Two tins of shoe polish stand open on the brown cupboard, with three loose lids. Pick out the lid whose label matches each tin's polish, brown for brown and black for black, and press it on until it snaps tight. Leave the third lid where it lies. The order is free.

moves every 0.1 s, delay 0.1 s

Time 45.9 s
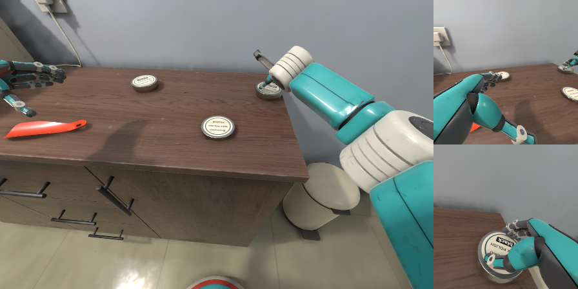C549 R540558361469580552572484568043t512505582i514558583m503558583r493559580l482560572e555538279 L438536310579559516512511401064t510518576i514420576m503420577r492420574l481424562e416553247

Rt499500500r499500500
Rt503502500r500501500
hold
R501491493501500501500t502490500i500512499m500512500r501511500l499508496
R501474484503500502500e517490495
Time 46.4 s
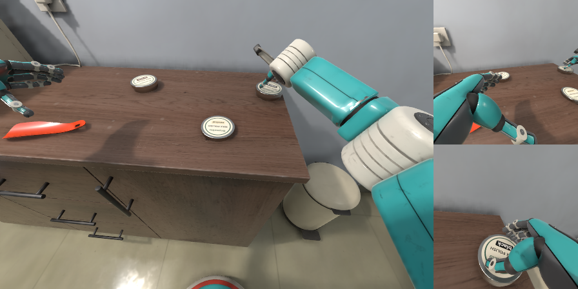C549 R540556361469580552572484567044t509503582i514558583m503558583r491558580l482560572e555537279 L438535309579559516512511401064t510518576i514420576m503420577r492420574l481424562e416553246

R501463473505499505500r500508499l499507496e530487488
R502463462508498508500r500504499
R503465456511497510500r500502500
R503466455512497511500
R502474465509497509500
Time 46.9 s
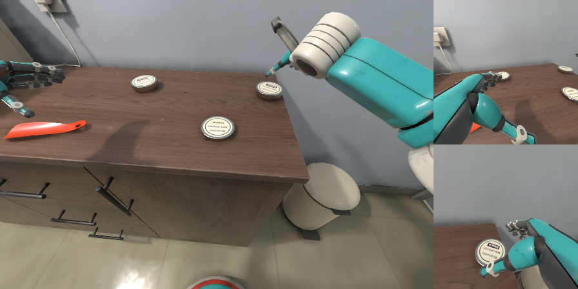C549 R540542349462572558572484567063t509493581i514570582m503570583r492569580l482566569e572533271 L438536309579559516511511401064t510518576i514420576m503420577r492420574l481424562e416553246

R501487482505499505500
R500496495l500502499
hold
hold
hold
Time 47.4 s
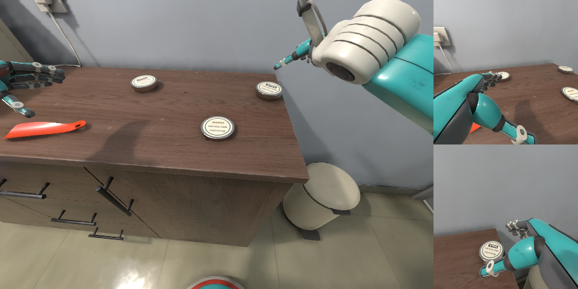C549 R540533338454561565572484567063t509493581i514570582m503570583r492570580l482567568e578533267 L438536310579559516512511401064t510518576i514420576m503420577r492420574l481424562e416553246

hold
R501500500
hold
hold
hold
hold
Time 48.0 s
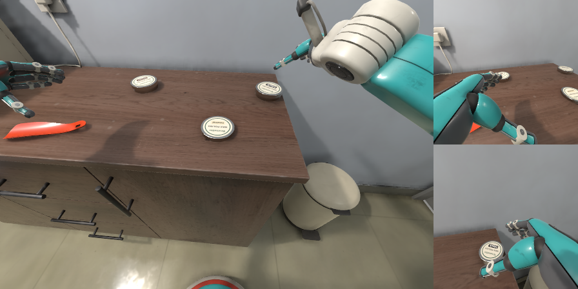C549 R540533338454561565572484567063t509493581i514570582m503570583r492570580l482569568e578533267 L438536310579559516512511401064t510518576i514420576m503420577r492420574l481424562e416553246

hold
hold
hold
hold
hold
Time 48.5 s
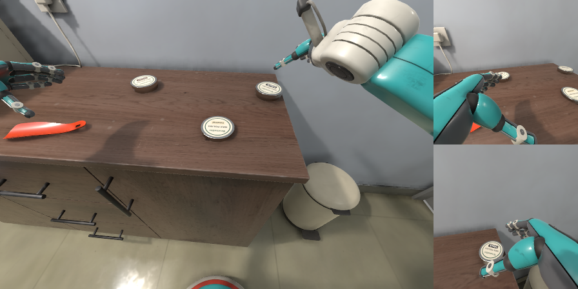C549 R540533338454561565572484567063t509493581i514570582m503570583r492570580l482569568e578533267 L438536310579559516512511401064t510518576i514420576m503420577r492420574l481424562e416553246

done
